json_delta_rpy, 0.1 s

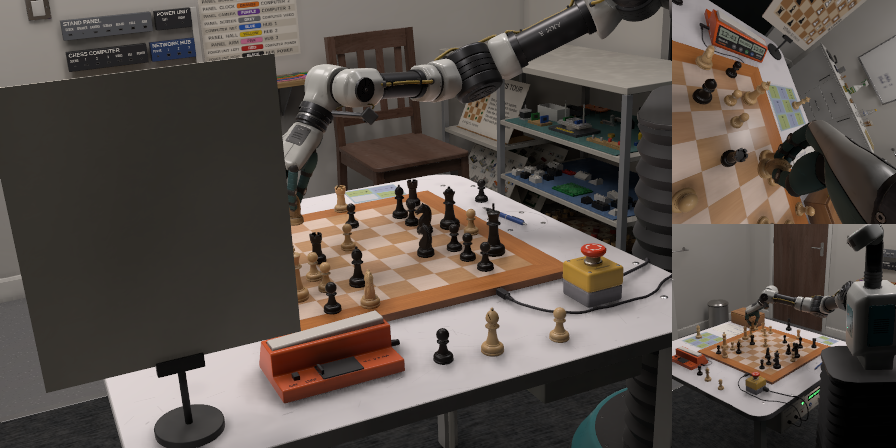R 463 -704 130, -2 -23 -97, 100 -8 0, 7, tips 16 34 124, 24 58 126, 7 54 126, -10 42 56, -22 42 51. Base. Camera 1717 44 591, -83 -44 -33, -44 89 -7

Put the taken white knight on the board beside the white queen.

{"arm": {"position": {"x": 1.7, "y": -0.9, "z": -10.2}, "rotation": {"roll": 0.1, "pitch": 0.0, "yaw": 2.9}, "grip": 0.00}}
